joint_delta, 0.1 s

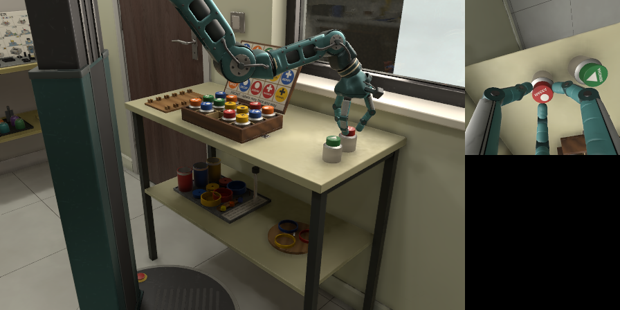R joints -17 26 77 -14 -66 -159, 577 128 62, 0 0 -100, -100 5 0, 39, tips 0 -28 153, 24 14 153, -24 14 153. Torso joints 685. Base. Camera 233 -998 498, 1 91 -42, 100 -2 -1

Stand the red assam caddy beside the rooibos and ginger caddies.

R499499486495513510491t500505500i495497500m505497500 B500500500
